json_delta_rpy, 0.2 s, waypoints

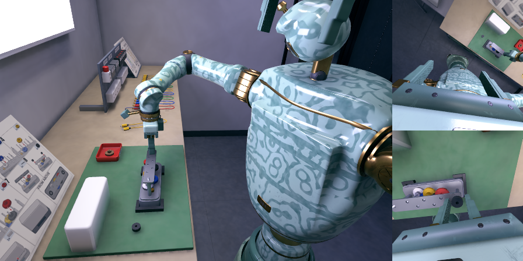R 390 -359 133, 1 -1 -100, -25 -97 0, 35. L 298 107 595, 17 0 -99, 0 -100 0, 110. Base. Camera 594 389 631, -40 -78 -48, -90 44 4

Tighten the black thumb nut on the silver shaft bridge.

{"right": {"position": {"x": -0.4, "y": 0.5, "z": 0.6}, "rotation": {"roll": 0.0, "pitch": 0.0, "yaw": -0.5}, "grip": 0.14}}
